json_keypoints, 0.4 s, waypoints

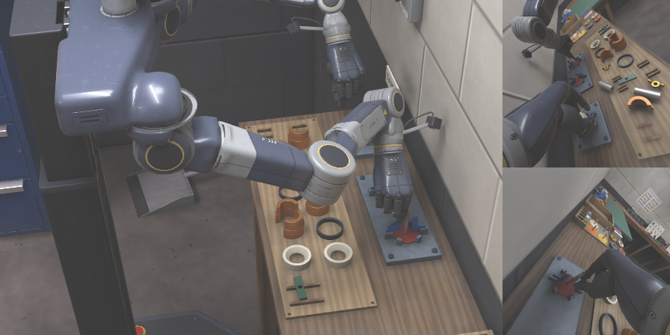R 548 -123 70, 1 -9 -100, -7 -99 9, 0, tips 15 39 124, 16 53 126, 7 44 67, -10 41 59, -21 40 54. L 500 239 120, 1 0 -100, -11 99 0, 4, tips 15 -33 125, 15 -61 126, 7 -44 74, -10 -40 66, -21 -39 60. Base. Camera 112 -1357 1299, 8 76 -64, 99 -14 -5
{"right": {"points": [547.1, -112.3, 189.5, 548.9, -112.7, 69.1, 547.5, -132.6, 70.8], "thumb": [15.0, 39.4, 124.3], "index": [16.3, 53.1, 126.0], "middle": [6.7, 43.7, 66.7], "ring": [-9.6, 41.3, 58.9], "little": [-21.4, 40.3, 53.5]}, "left": {"points": [499.6, 239.4, 240.4, 499.0, 251.1, 120.4, 501.7, 226.8, 120.5], "thumb": [14.7, -32.9, 124.7], "index": [15.5, -61.2, 126.0], "middle": [6.6, -43.6, 74.2], "ring": [-9.8, -40.2, 66.1], "little": [-21.0, -39.2, 59.5]}, "base": [0.0, 0.0, 0.000]}

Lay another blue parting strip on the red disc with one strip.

{"right": {"points": [546.3, -111.3, 180.9, 548.1, -111.7, 60.5, 546.7, -131.6, 62.2], "thumb": [16.0, 46.2, 122.3], "index": [17.3, 46.2, 123.8], "middle": [6.7, 43.7, 66.6], "ring": [-9.7, 41.0, 59.5], "little": [-21.0, 40.1, 54.1]}, "left": {"points": [499.6, 239.6, 240.4, 499.0, 251.5, 120.4, 501.7, 226.8, 120.5], "thumb": [14.7, -32.7, 124.8], "index": [15.2, -62.0, 126.1], "middle": [6.6, -43.6, 74.3], "ring": [-9.9, -40.2, 66.2], "little": [-21.2, -39.3, 59.0]}, "base": [0.0, -0.1, 0.000]}
